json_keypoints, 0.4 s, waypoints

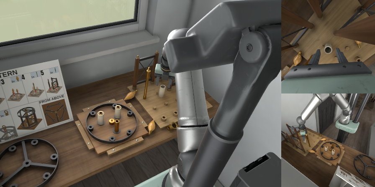R 587 -296 855, 10 -9 -99, -64 -76 0, 52. Camera -203 416 1719, 60 -44 -67, -51 -85 10
{"arm": {"points": [574.3, -285.6, 974.2, 610.1, -268.6, 855.3, 563.5, -323.8, 855.4]}}

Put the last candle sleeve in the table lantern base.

{"arm": {"points": [575.6, -286.7, 939.7, 611.3, -269.7, 820.8, 564.7, -324.9, 820.8]}}
